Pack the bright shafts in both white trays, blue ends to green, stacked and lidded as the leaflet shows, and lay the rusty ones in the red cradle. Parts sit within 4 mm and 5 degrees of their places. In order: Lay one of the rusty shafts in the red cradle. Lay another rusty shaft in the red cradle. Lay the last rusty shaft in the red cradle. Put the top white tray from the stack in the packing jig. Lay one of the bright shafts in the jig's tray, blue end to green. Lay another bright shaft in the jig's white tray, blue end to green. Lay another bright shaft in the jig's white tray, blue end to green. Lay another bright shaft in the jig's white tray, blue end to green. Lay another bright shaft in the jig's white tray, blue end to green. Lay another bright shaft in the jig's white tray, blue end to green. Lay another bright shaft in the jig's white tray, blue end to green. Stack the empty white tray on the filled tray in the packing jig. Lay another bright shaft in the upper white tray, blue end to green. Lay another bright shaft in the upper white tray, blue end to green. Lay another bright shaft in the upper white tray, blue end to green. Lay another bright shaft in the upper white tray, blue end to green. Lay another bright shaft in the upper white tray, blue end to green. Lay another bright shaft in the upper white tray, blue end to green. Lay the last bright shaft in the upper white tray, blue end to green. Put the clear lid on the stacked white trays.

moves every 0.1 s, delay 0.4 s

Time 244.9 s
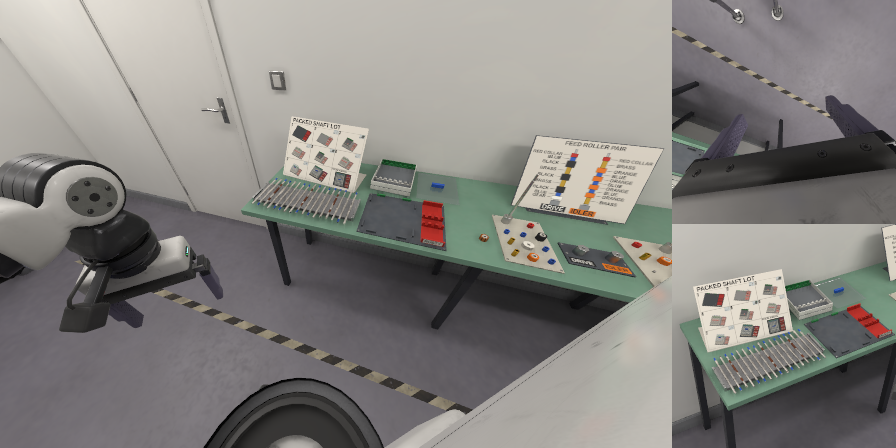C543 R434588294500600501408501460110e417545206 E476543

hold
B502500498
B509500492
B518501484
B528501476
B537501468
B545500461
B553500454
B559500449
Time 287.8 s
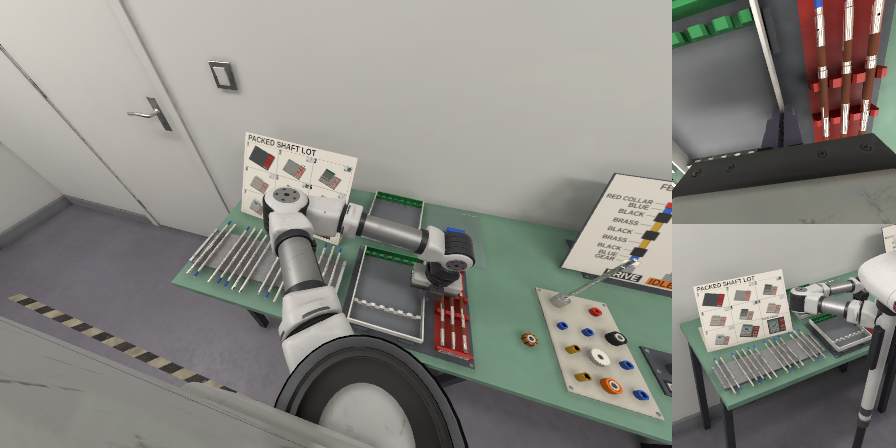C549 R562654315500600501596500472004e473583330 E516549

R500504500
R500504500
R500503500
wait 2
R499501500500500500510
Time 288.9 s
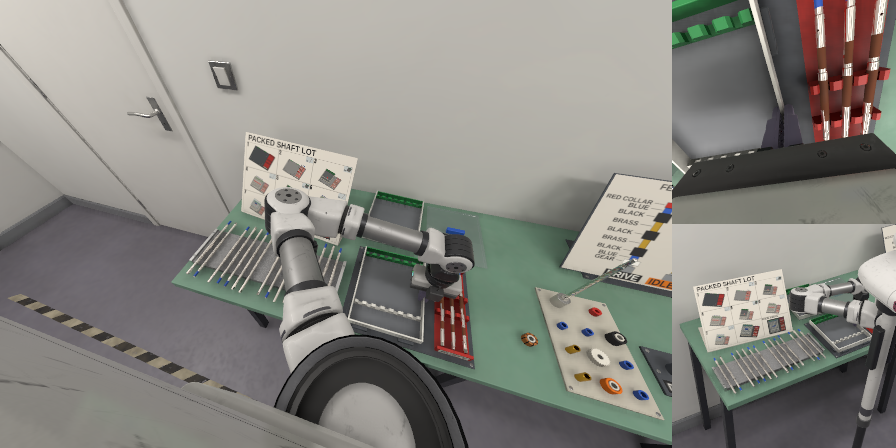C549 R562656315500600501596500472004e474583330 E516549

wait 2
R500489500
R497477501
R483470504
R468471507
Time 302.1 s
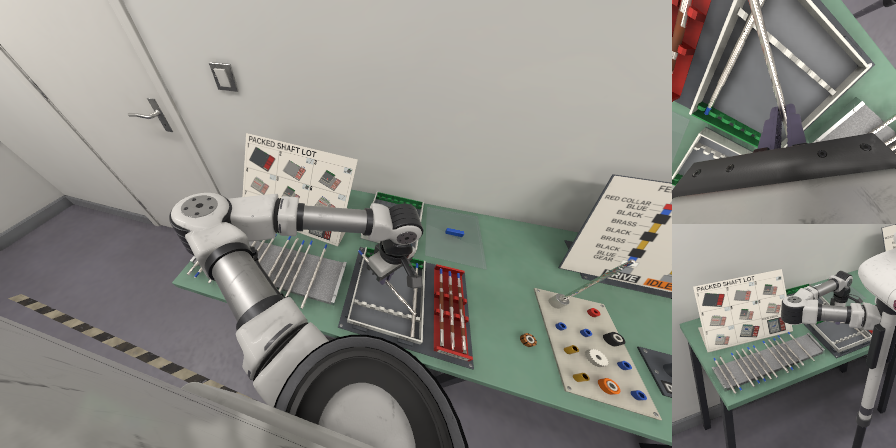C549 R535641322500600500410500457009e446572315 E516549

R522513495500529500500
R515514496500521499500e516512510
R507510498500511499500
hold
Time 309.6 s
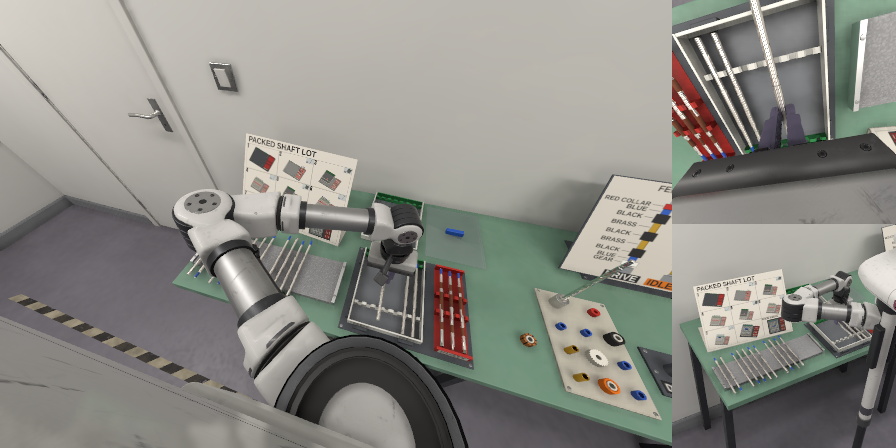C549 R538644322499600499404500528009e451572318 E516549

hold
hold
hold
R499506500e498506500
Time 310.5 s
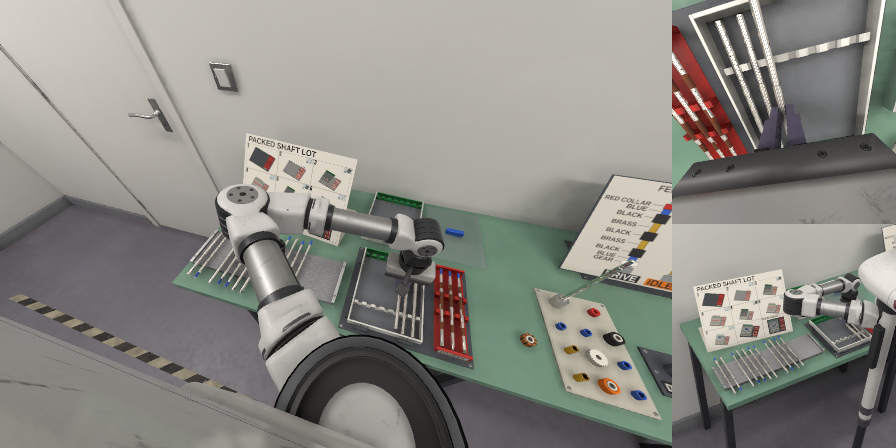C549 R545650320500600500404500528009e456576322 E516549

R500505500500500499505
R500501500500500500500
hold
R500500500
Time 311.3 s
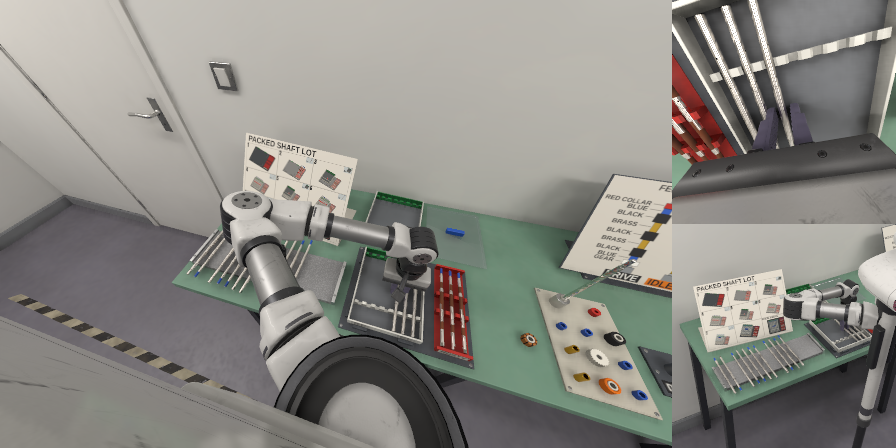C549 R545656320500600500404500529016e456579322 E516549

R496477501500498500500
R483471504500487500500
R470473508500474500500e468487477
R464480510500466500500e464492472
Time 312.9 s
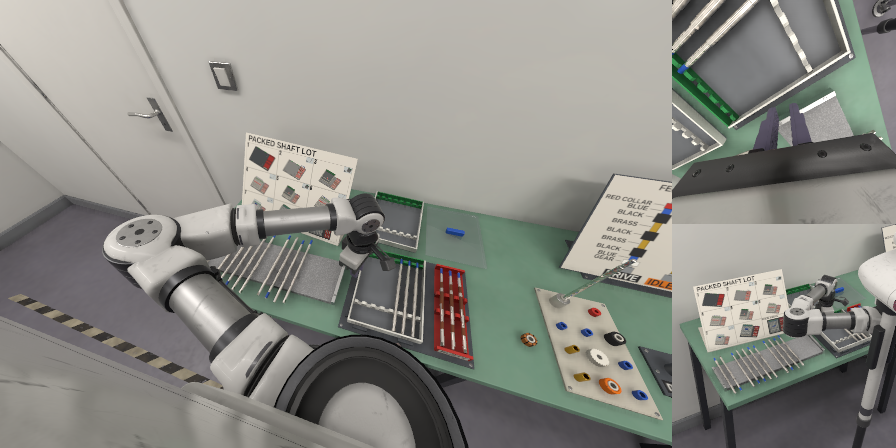C549 R511639329500600500452500412017e427570293 E516549

R472501508500460500500
R471501508500461500500
R471501508501461500500
R469503508501461501500
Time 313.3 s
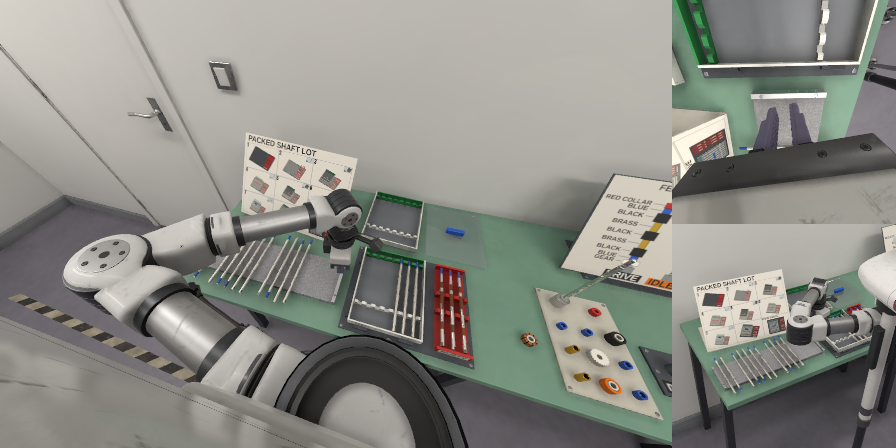C549 R500639332500600500506500400017e422570285 E516549

R467505508500461501500
R465507509500462500500
R466509509500465500500
R472513507500472500500
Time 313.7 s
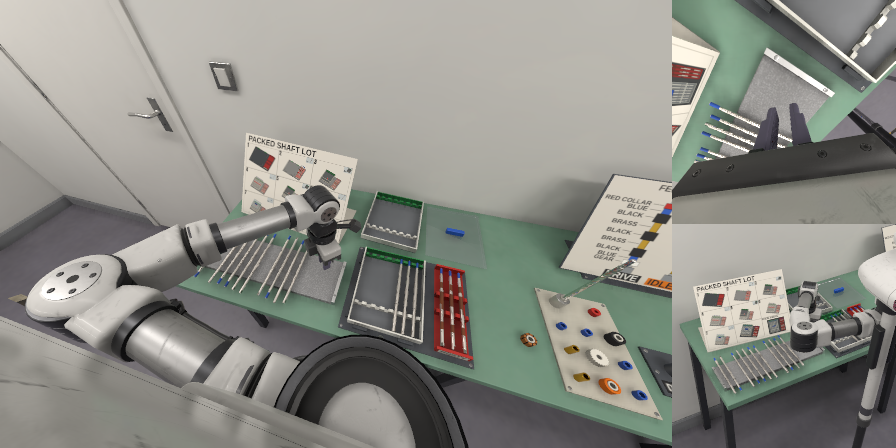C549 R488640335500600500559500419017e419570276 E516549

R480515505500480501500
R490511503500489501500
hold
hold
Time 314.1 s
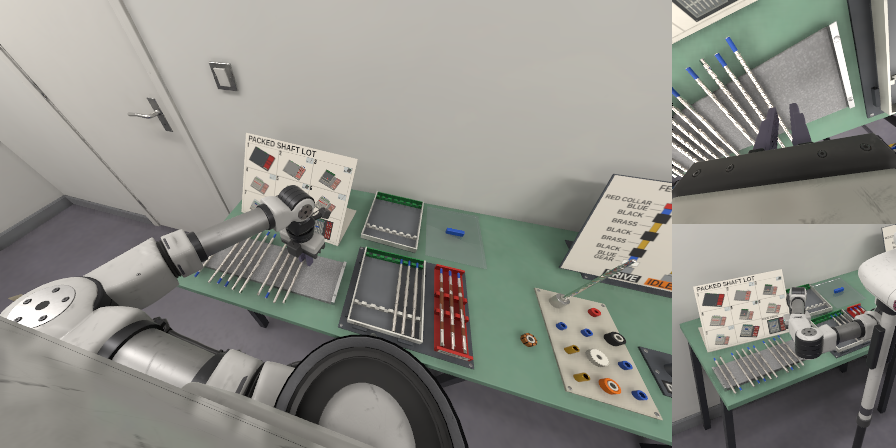C549 R474643339500600500591500459017e417572269 E516549

hold
R500507500e499508499
R500515499
R500520499
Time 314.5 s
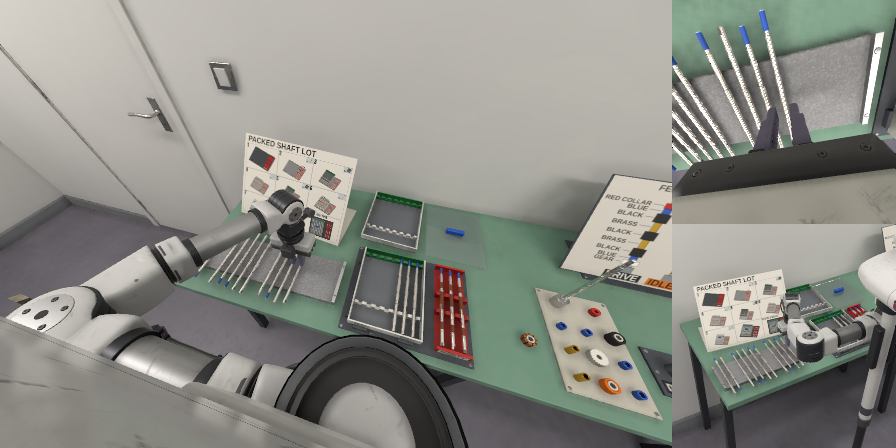C549 R470646340500600500596500472017e416573269 E516549

R500519500
R500515500
R500509500
R500504500
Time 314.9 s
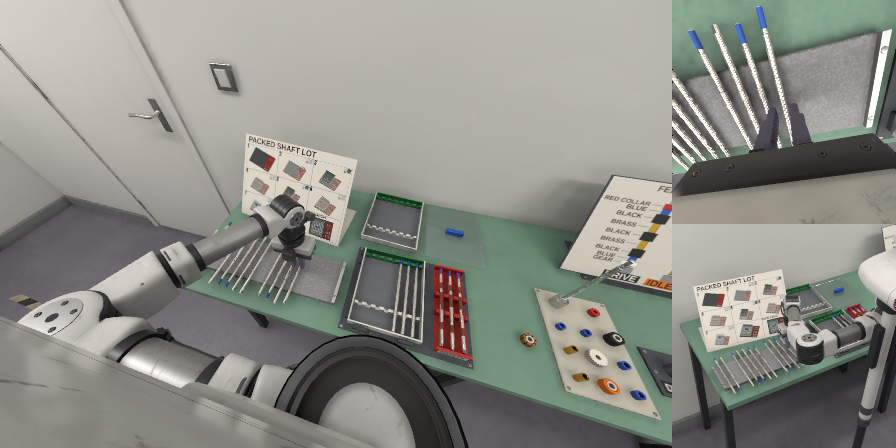C549 R470652340500600500596500472017e416577269 E516549

hold
hold
R500500500500500500483
hold
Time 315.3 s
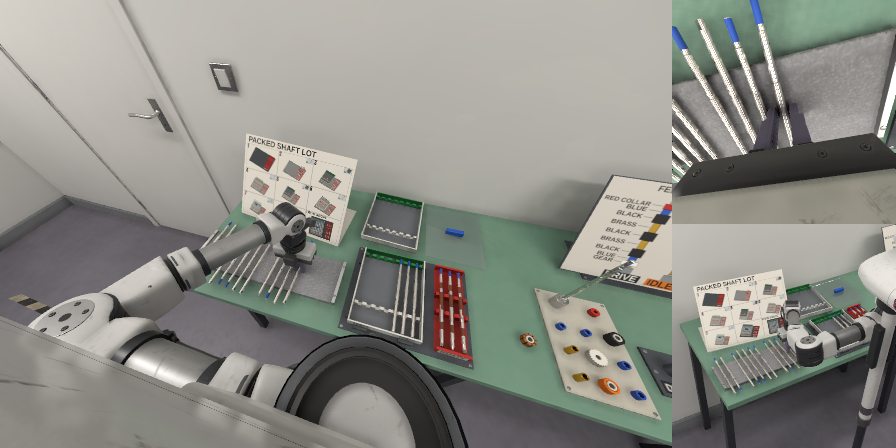C549 R470656340500600499596500472017e417579269 E516549

hold
hold
hold
hold
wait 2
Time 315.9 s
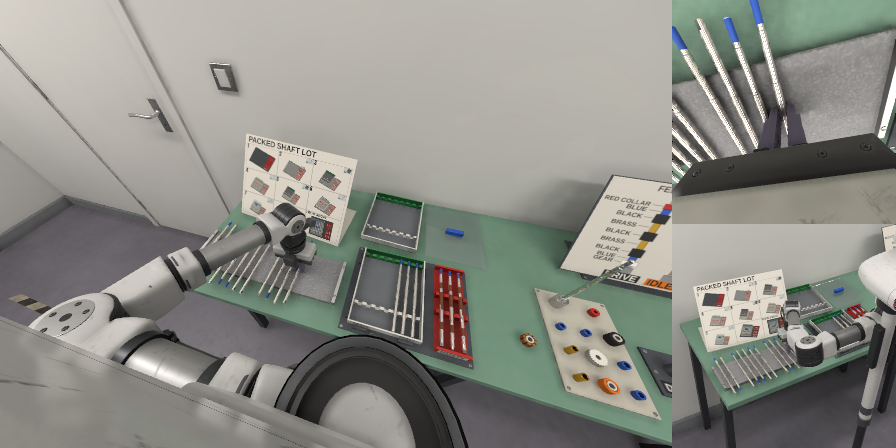C549 R470657340500600500596500472009e417579269 E516549

R501489500
R505478499
R519471495
R535472491
R547477488
R552484487
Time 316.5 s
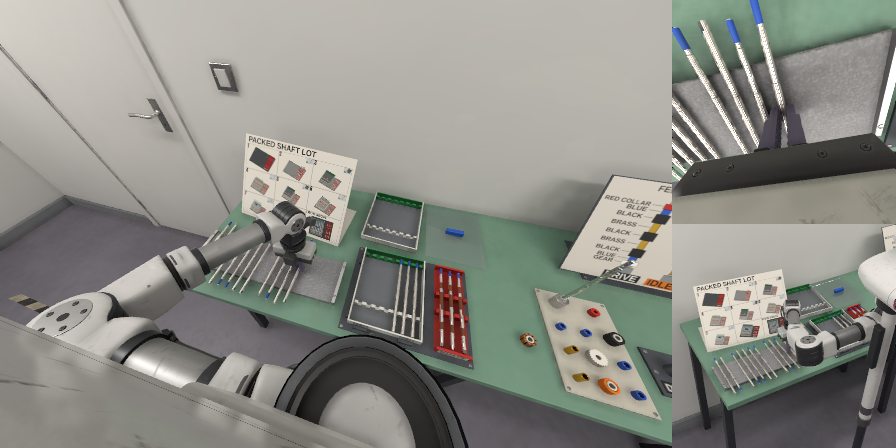C549 R471652339500600500596500472009e417577269 E516549

R554490486
R555494486
R556497486e520504541
R556499486e524506543
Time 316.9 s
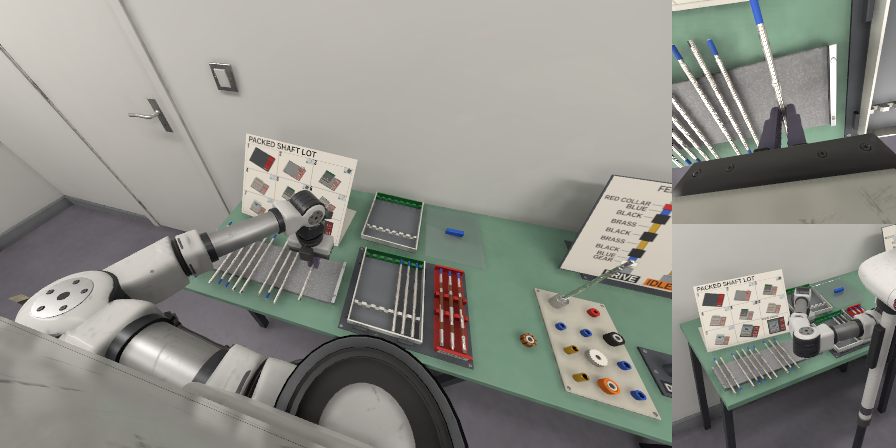C549 R488643335499600500596501472009e419572278 E516549

R555501486e530508545
R555503486e535507546
R553508487
R549513487
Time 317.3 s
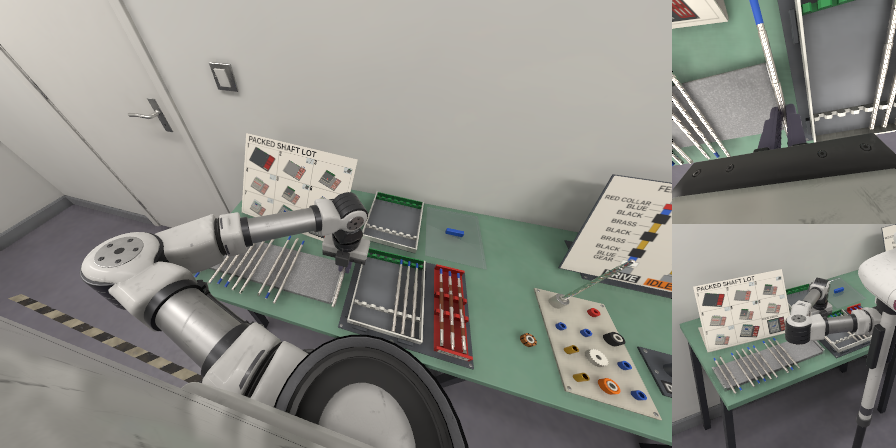C549 R511640329500600500596500472009e428572295 E516549

R536515491
R523515494501501499500
R510511497
hold
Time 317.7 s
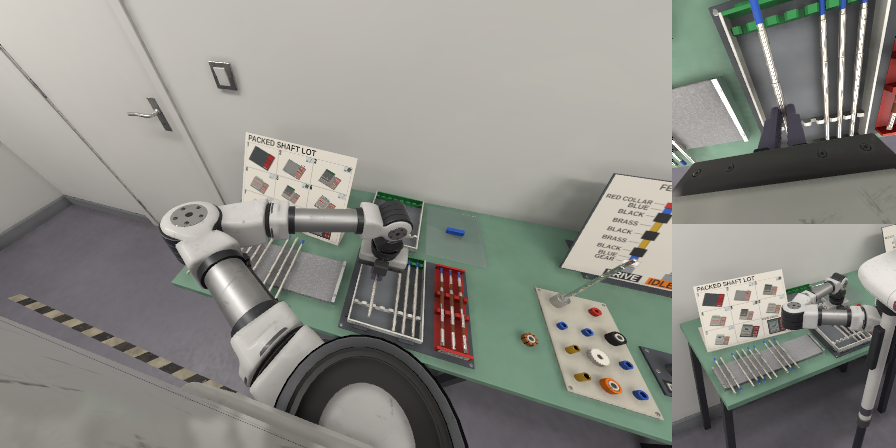C549 R533643323499600499596500472009e444575313 E516549

hold
hold
R499505500
R499511500500499500500
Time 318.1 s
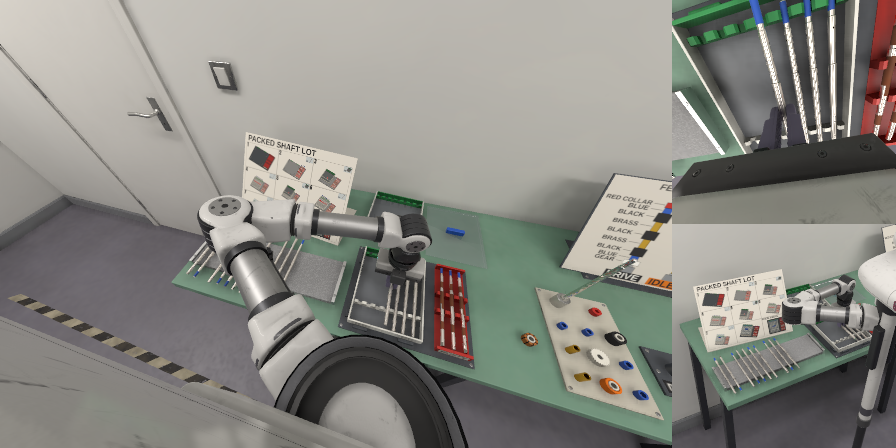C549 R539648322500600500596500471009e449578317 E516549

R499514500
R500513500
R500511500
R500509500500500500510
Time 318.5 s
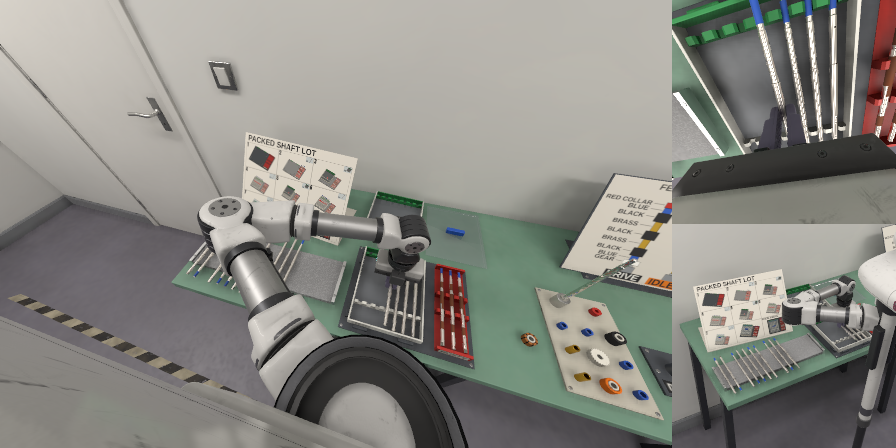C549 R539650322500600500596500472009e449579317 E516549

R500505500500500500505
hold
hold
hold
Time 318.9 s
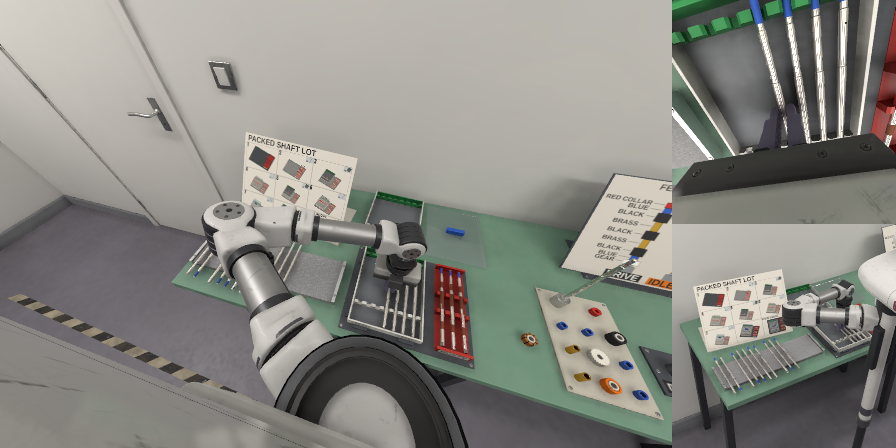C549 R539655322500600500596500472009e449581317 E516549

hold
hold
hold
R500489501500500500503
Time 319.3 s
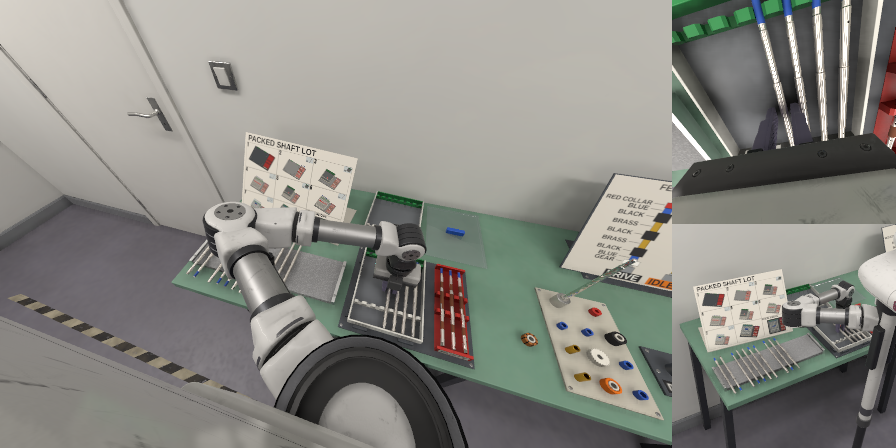C549 R539655322500600500596500472014e450582317 E516549

R497478501
R483472504
R468473507
R457477510e464487465
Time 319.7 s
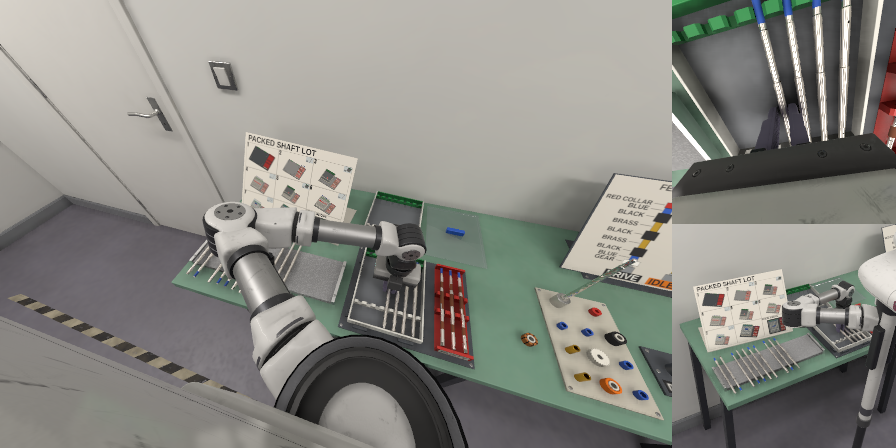C549 R539654322500600500596500472014e449581317 E516549

R452483511
R449489511
R447492512
R447494513
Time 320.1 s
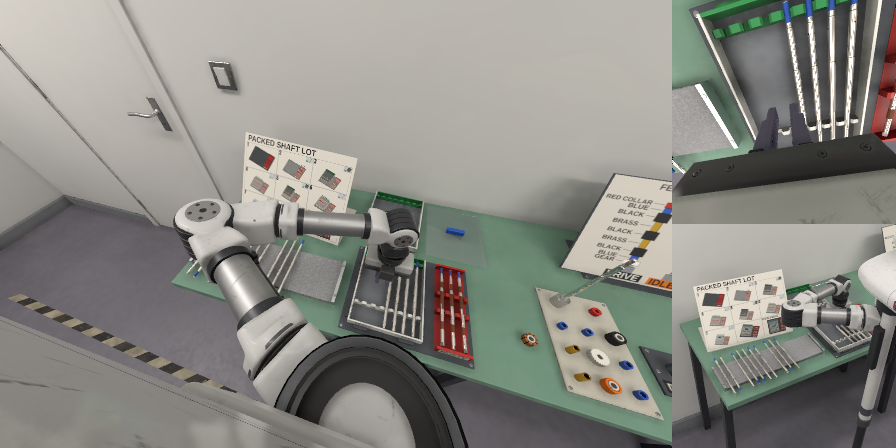C549 R528643325500600500596500472017e439574308 E516549

R447496513
R447498512
R447500512
R447502513
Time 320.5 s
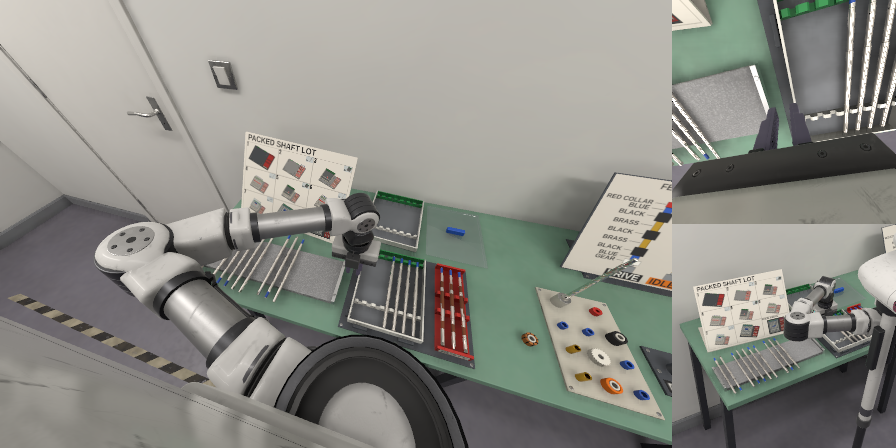C549 R506638330500600500596500472017e425570290 E516549

R447505513
R450508512
R454511510e494508479
R466515507
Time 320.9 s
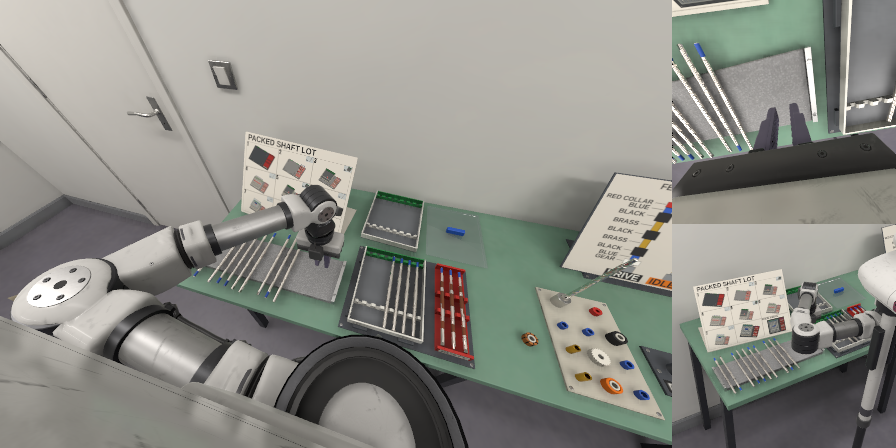C549 R484638335501600500596500472017e418569273 E516549

R478516505
R490511503
hold
hold
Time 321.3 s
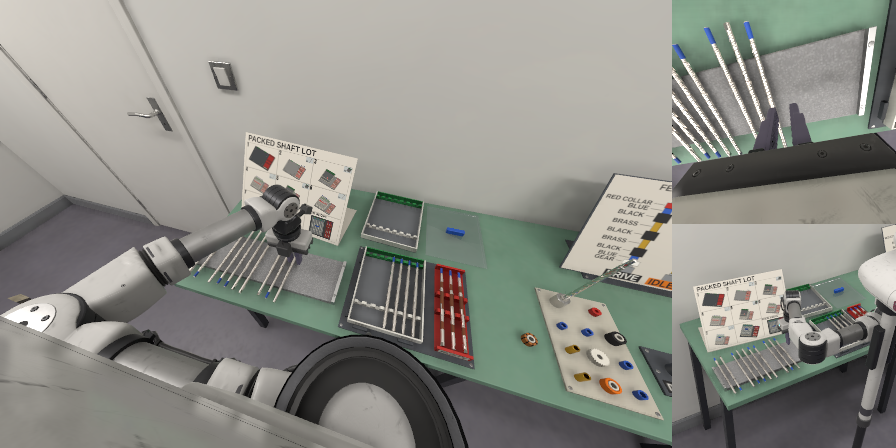C549 R466644339501600500596499472017e415573264 E516549

hold
R501508500
R501515500
R500520500
R500519500500499500500
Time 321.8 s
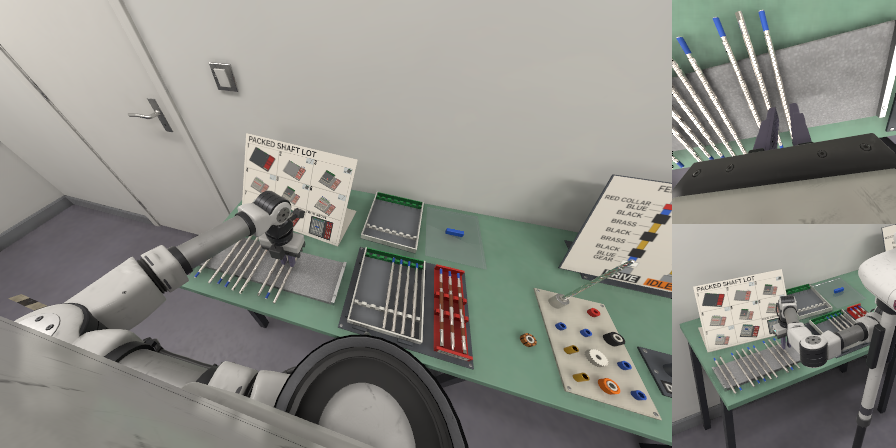C549 R463647340500600500596500472017e415574264 E516549

R500515499
R501509500500500500500
R500504500
hold
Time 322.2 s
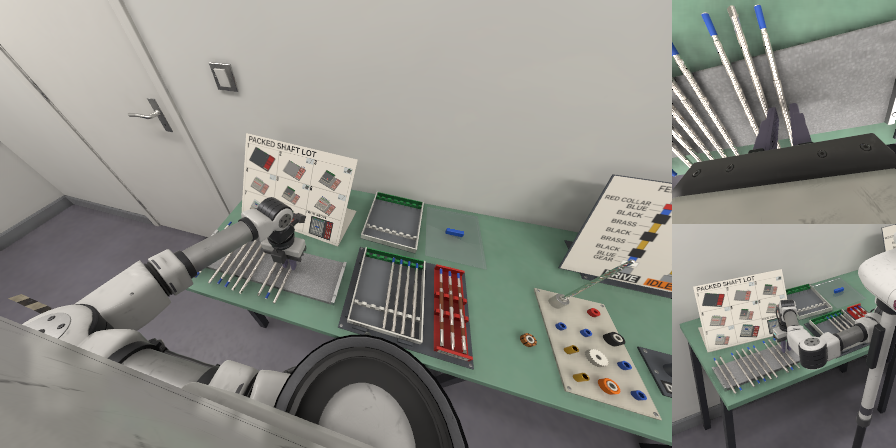C549 R463654340500600500596500473017e415578265 E516549

hold
R500500500500500500483
hold
hold
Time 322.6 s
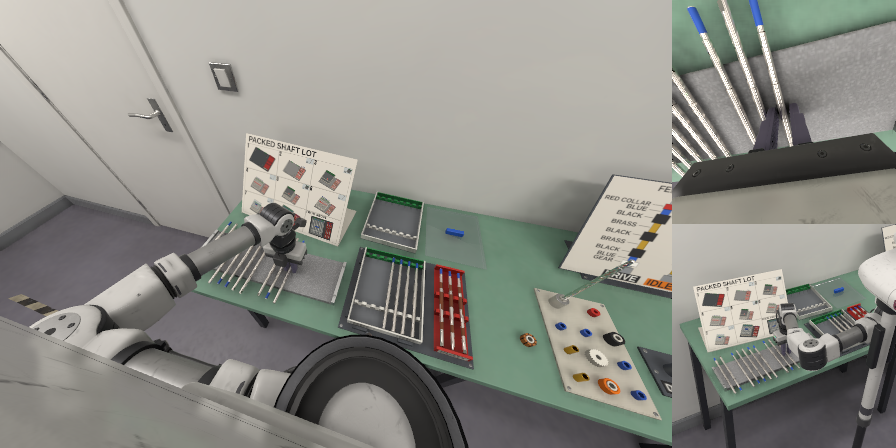C549 R463656340500600500596500473017e416579265 E516549

hold
hold
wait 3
R501489499
R505477498
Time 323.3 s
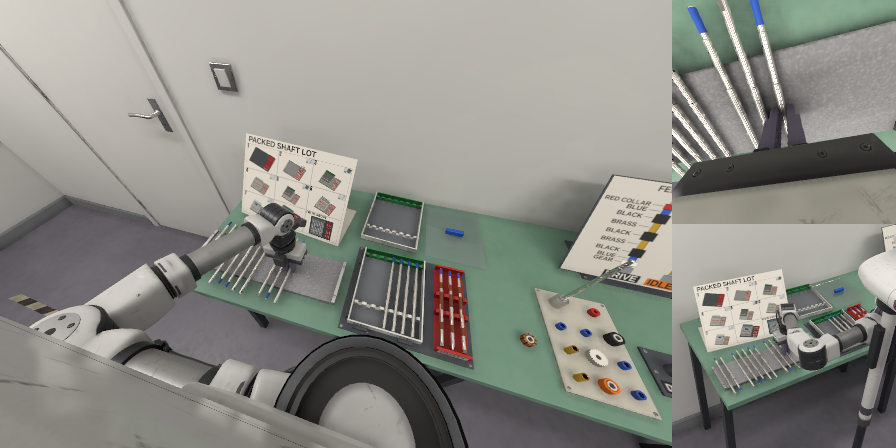C549 R463656340500600500596500473009e416579265 E516549

R519471496
R535472493
R548478490
R553484488e508497527
R555490487
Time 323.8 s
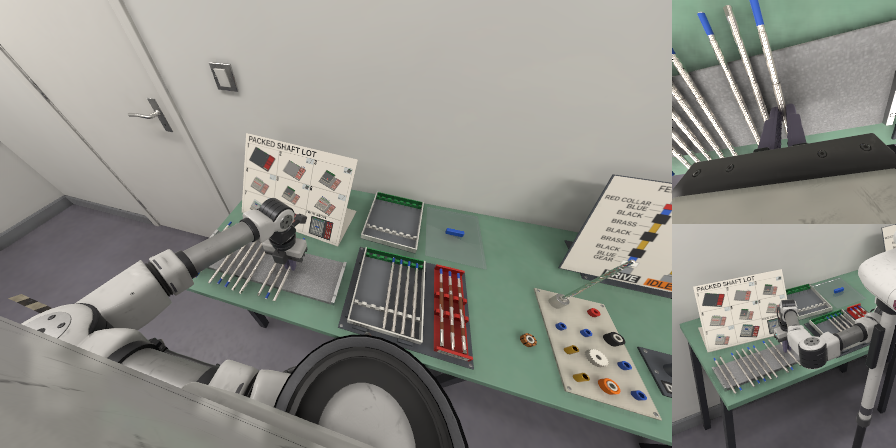C549 R466649339500600500596500473009e416575265 E516549

R556494487
R556496488
R556499487
R556501487500501500500
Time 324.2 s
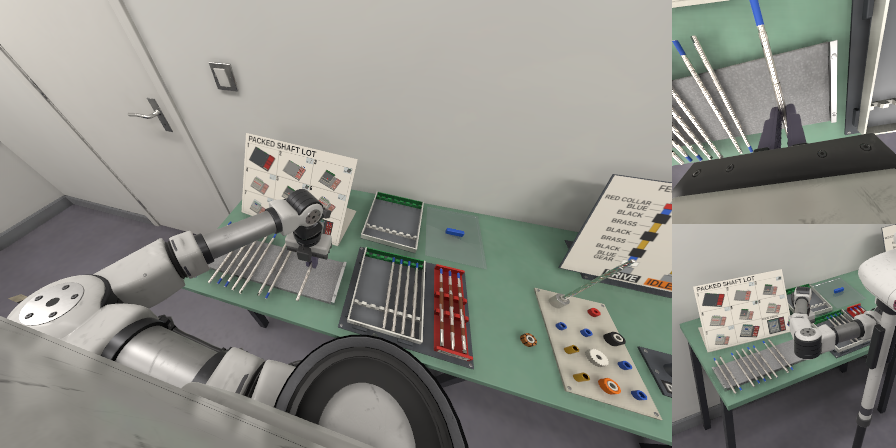C549 R487641334500600500596500473009e419572276 E516549

R555504487
R553508488
R549512489e534514541
R537515492
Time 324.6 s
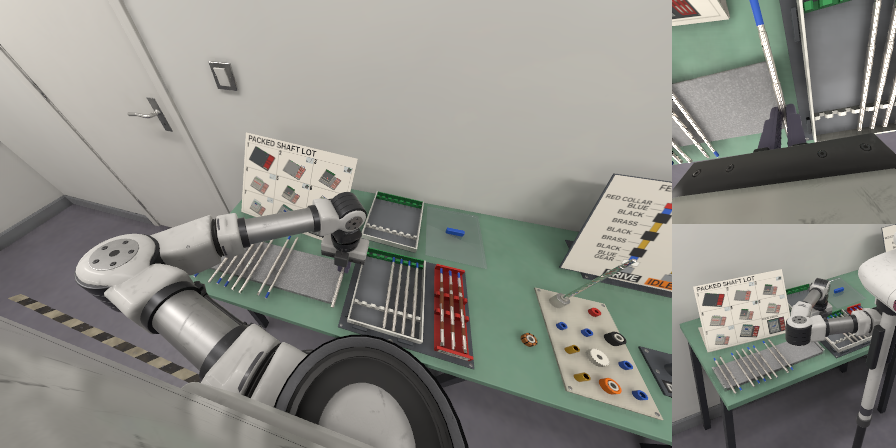C549 R511640329500600500596500472009e428572294 E516549

R523516495
R510511498
hold
hold
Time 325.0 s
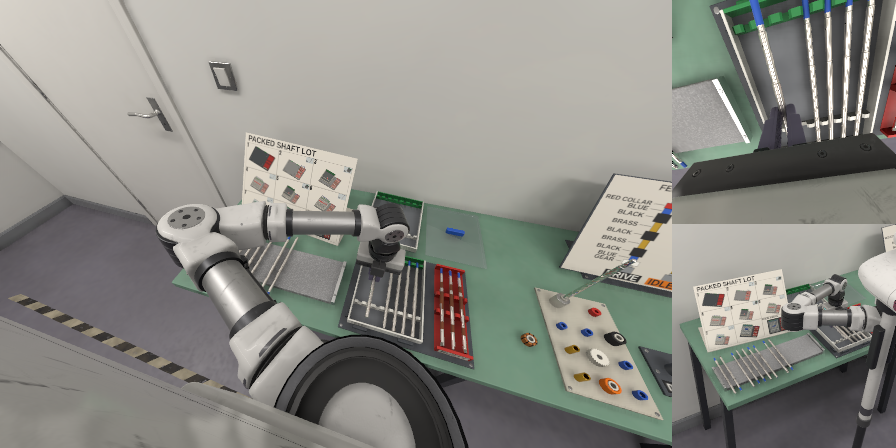C549 R530645324499600500596501472009e442576311 E516549

R500499500
R500500500
R500505500
R500511500
R501514500
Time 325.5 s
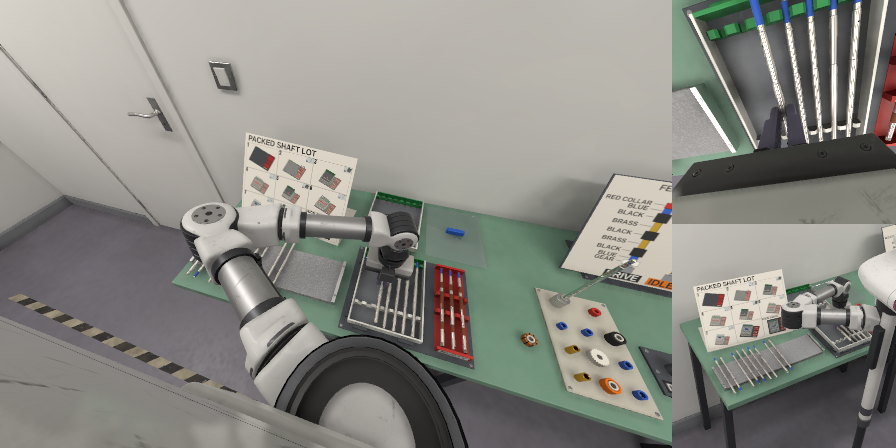C549 R533648324500600500596500472009e444578313 E516549

R501514500
R500511500
R499508500500500500510
R500504500500500500505
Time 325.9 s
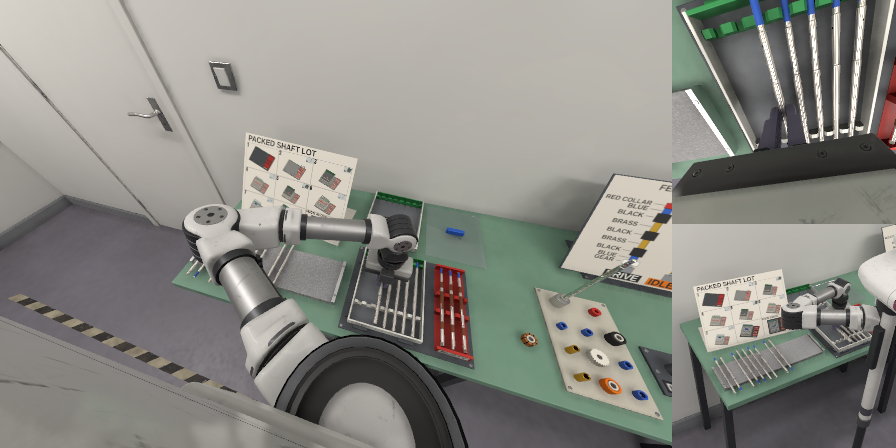C549 R533652324500600500596500472009e444580313 E516549

R500501500
hold
hold
hold
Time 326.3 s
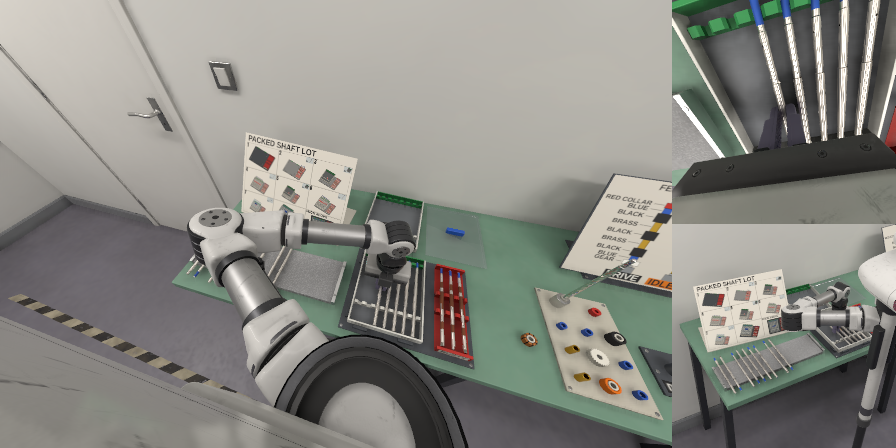C549 R533655324500600500596500472014e445582313 E516549

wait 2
R500489500500500500503
R497479501
R483472504
R468472508
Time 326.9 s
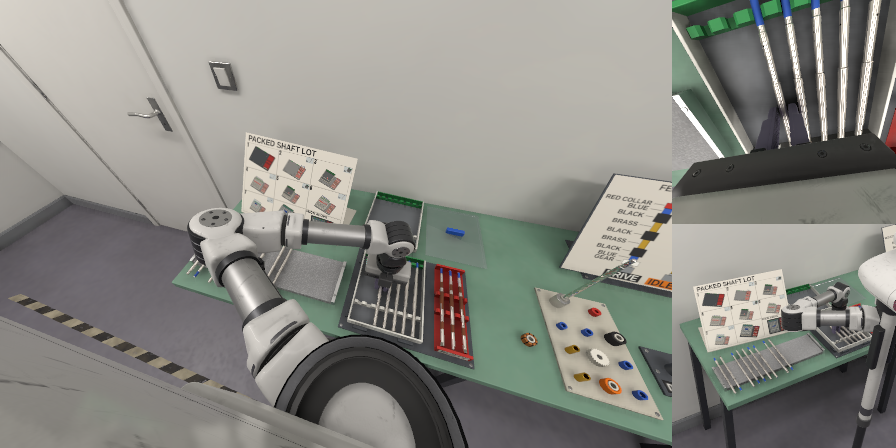C549 R533655324500600500596500472014e445582313 E516549

R457477511
R451484512e464489457
R448489512e469494456
R447492513e471495455
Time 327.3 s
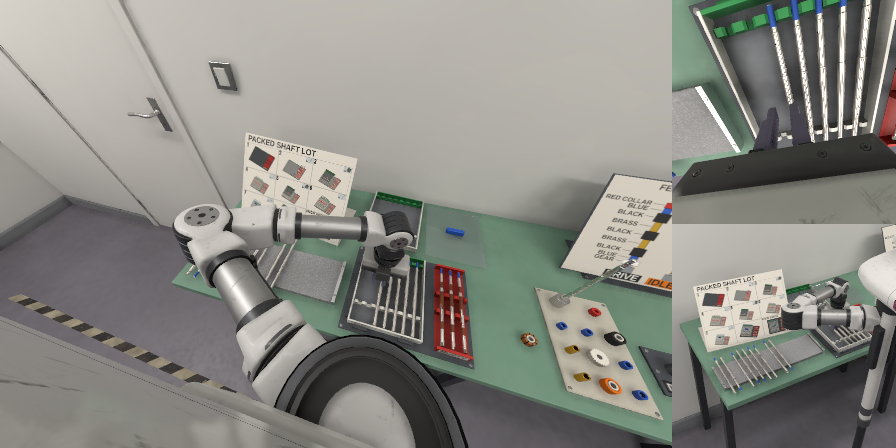C549 R526645325500600500596500472017e438575308 E516549

R447495513e476495457
R447496513e481496460
R447498514500501500500
R447500513
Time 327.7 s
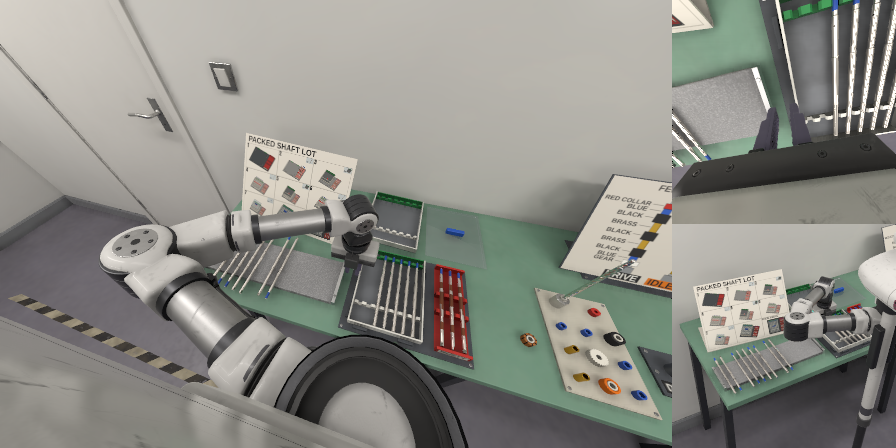C549 R506640331500600500596500472017e425572290 E516549

R447503513
R447504513
R449508513
R454511512
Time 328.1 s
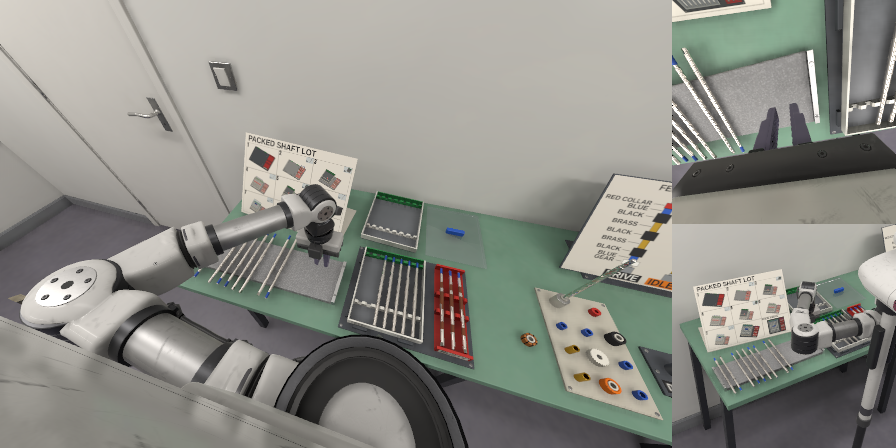C549 R484639336501600500596499471017e418571274 E516549

R466515509
R479515505
R491510502
R497504501
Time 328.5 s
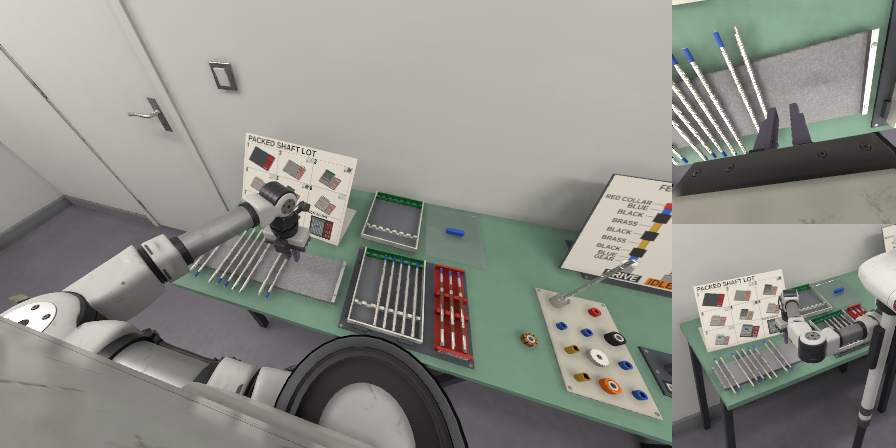C549 R463642341501600500596499471017e416572265 E516549

hold
R500500500
R500501500
R500507500
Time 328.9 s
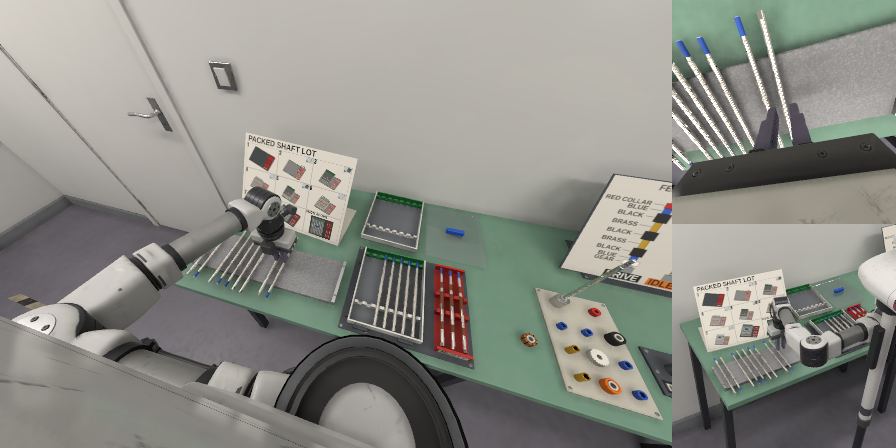C549 R457646343500600500596500471017e415574263 E516549

R500514500
R500519499
R500519499e501513502
R500515500e500510500
R500510500e501507502
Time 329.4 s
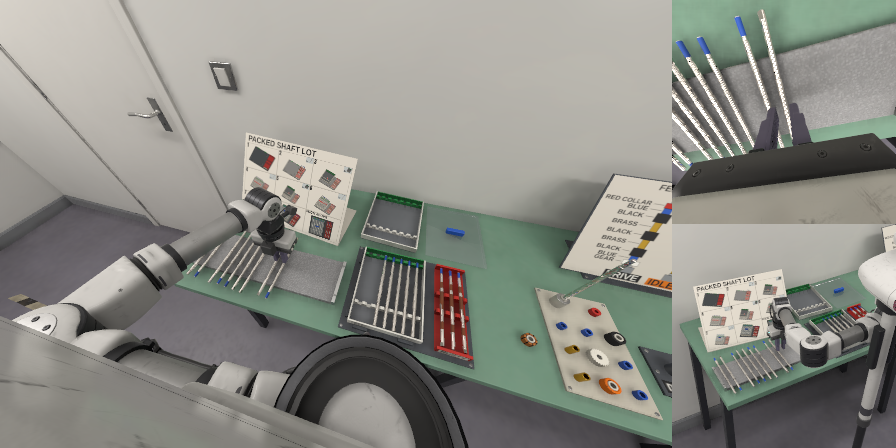C549 R457648343500600500596500471017e415575264 E516549

Re500502500
hold
R500500500500499500483
hold
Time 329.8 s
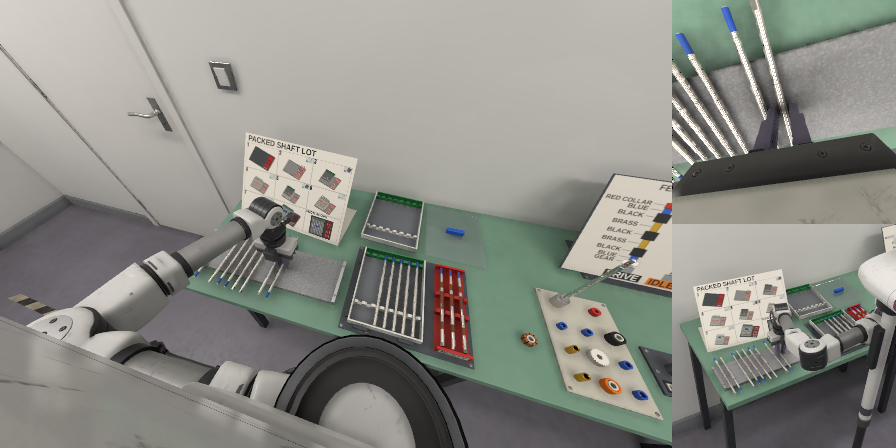C549 R457655343500600500596500471017e415579264 E516549

hold
hold
hold
hold
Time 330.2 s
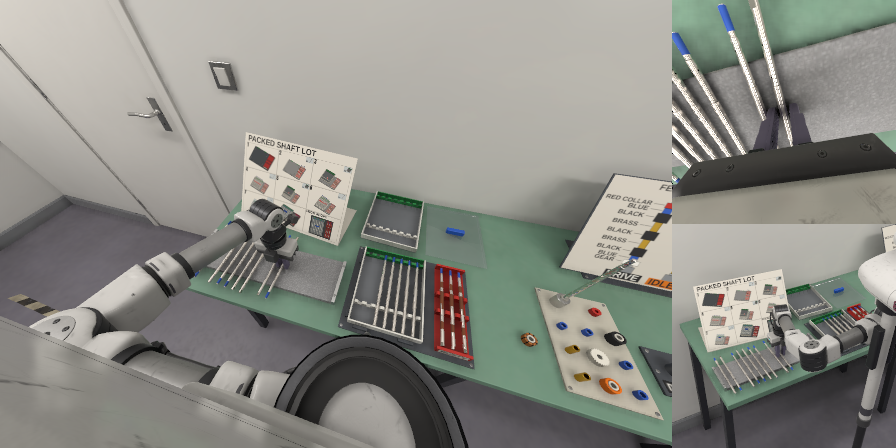C549 R457655343500600500596500472017e415579264 E516549

hold
hold
R501489500
R505478499500503500500
